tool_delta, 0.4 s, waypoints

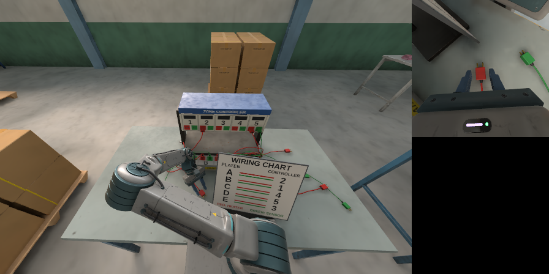R -26 734 329, 38 81 -45, -77 0 -64, 40. Base. Camera 767, 0 70 71, 100 0 0

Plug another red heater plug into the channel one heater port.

R491500512500500500500 B500500500
